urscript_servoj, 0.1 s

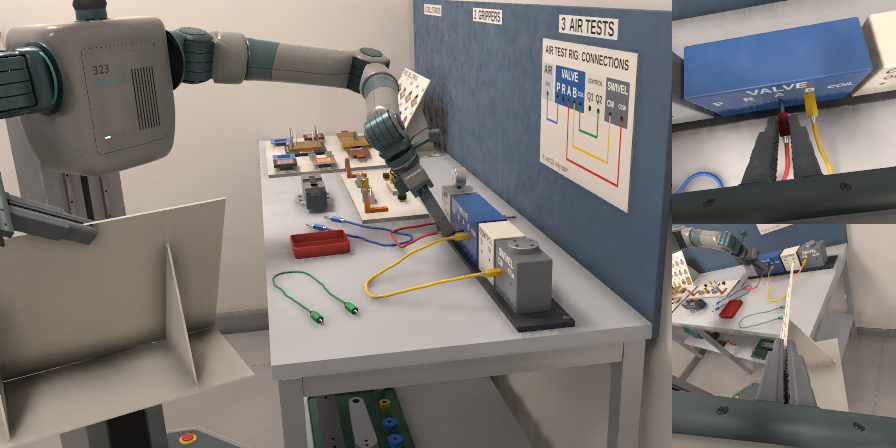R joints 97 84 -101 93 -29 72 -50, 523 -425 1163, 14 86 -49, 76 -41 -50, 3. L joints 75 55 -95 110 -134 82 103, 635 395 931, 38 32 -87, 65 -76 0, 15. Torso joints 802. Base. Camera 1332 -977 1450, -56 77 -31, 82 57 -6
servoj([1.6881, 1.4683, -1.7701, 1.6181, -0.5062, 1.2552, -0.8771]) # right
rq_move(249) # right
servoj([1.3068, 0.9596, -1.6641, 1.9223, -2.3421, 1.4294, 1.8063]) # left
rq_move(226) # left
set_torso([0.802])
set_base([0.000, 0.000, 0.0000])

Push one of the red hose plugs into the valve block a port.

servoj([1.6881, 1.4656, -1.7700, 1.6155, -0.5038, 1.2580, -0.8732]) # right
rq_move(255) # right
servoj([1.3090, 0.9613, -1.6594, 1.8783, -2.3334, 1.4022, 1.7705]) # left
rq_move(255) # left
set_base([0.000, 0.000, 0.0001])
